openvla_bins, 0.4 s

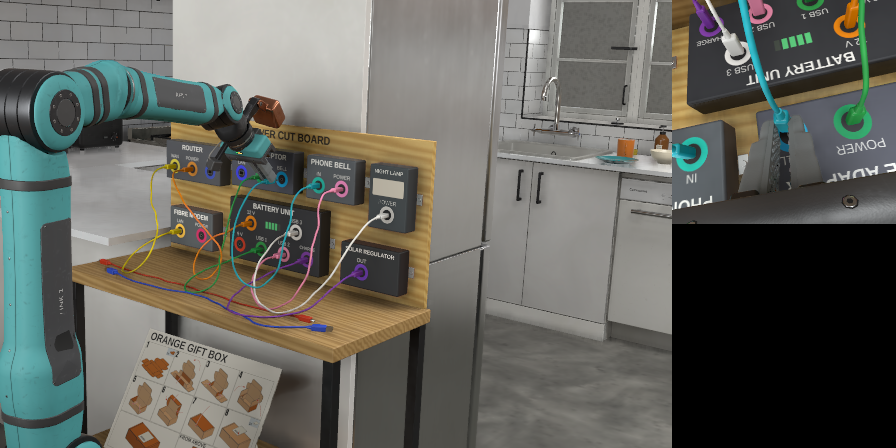R -154 -109 1955, 40 60 69, -79 -15 59, 10. Camera 545, 4 -98 -20

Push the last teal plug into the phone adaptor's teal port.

137 126 140 128 128 128 0
